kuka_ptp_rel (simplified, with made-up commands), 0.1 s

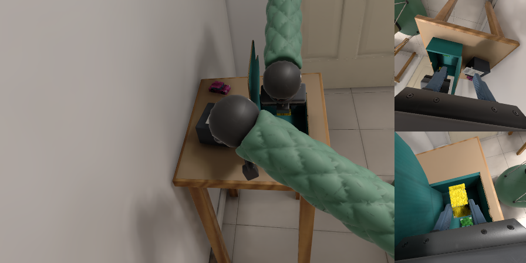R joints 115 24 -118 102 109 -101 -1, 711 -103 111, -18 -50 -85, -94 33 0, 40. L joints 87 35 -71 84 115 -88 -57, 852 77 209, -18 -54 -82, 94 -33 1, 62. Torso joints 459. Camera 934 581 755, 4 -72 -69, -97 14 -20

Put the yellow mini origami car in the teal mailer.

R: PTP_REL {A1 -1.05, A2 -0.14, A3 -0.26, A4 0.01, A5 -0.83, A6 0.65, A7 0.43}
R: GRIP(37.6)
